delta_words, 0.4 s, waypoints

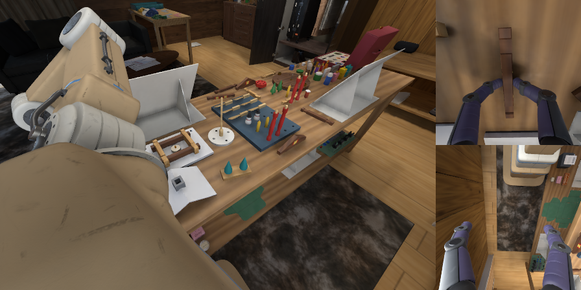R 383 233 -33, 0 100 0, -57 0 82, 126, tips 0 -74 146, 0 74 147. L -394 521 312, 0 100 0, -56 0 83, 16, tips 0 15 146, 0 -17 147. Base. Head 55 45. Camera 538, 0 71 70, 100 0 0

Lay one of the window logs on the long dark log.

R right 0 tipaway 0 L up 5 tipaway 0 close 16t500479490i500530485 B500500500
